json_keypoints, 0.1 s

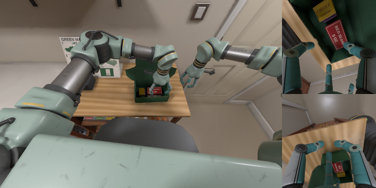R 530 -254 976, 0 0 -100, -79 61 0, 33, tips 0 -24 146, 21 12 147, -21 12 146. L 463 -65 971, 0 0 -100, 98 20 0, 87, tips 0 51 147, 44 -26 146, -45 -26 146. Base. Head 6 57. Camera 96 6 1458, 55 6 -84, 11 -99 0
{"right": {"points": [530.4, -253.8, 1095.6, 551.0, -269.6, 975.5, 509.3, -237.5, 975.6], "thumb": [0.0, -24.1, 146.4], "index": [21.2, 12.5, 147.0], "middle": [-21.1, 12.1, 146.3]}, "left": {"points": [462.6, -64.5, 1091.1, 514.9, -54.1, 971.0, 410.2, -76.0, 971.1], "thumb": [0.0, 51.3, 146.9], "index": [44.4, -25.9, 146.3], "middle": [-44.8, -26.0, 146.4]}, "base": [0.0, 0.0, 0.000], "head": [0.108, 0.986]}

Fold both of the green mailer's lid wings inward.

{"right": {"points": [524.6, -262.7, 1108.2, 565.3, -263.2, 989.6, 499.7, -232.0, 989.2], "thumb": [0.0, -34.9, 146.4], "index": [30.4, 17.6, 146.4], "middle": [-30.1, 17.1, 146.3]}, "left": {"points": [451.1, 17.5, 1099.9, 503.4, -2.4, 985.7, 419.5, -5.8, 978.9], "thumb": [0.0, 38.9, 146.4], "index": [33.6, -19.7, 146.3], "middle": [-34.1, -19.9, 146.4]}}
